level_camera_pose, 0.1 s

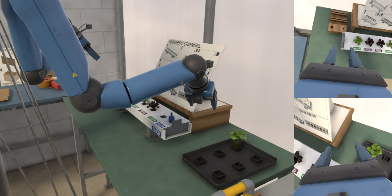R 205 309 825, 30 74 60, 89 0 -45, 75. L -279 197 1266, 59 77 25, 40 -1 -92, 38. Base. Camera 1321, -1 33 95, 100 2 0
R551577456530574560589500455075 L430549566559577525540499408038 B500500500

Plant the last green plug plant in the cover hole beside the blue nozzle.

R558578452539574554581500442075
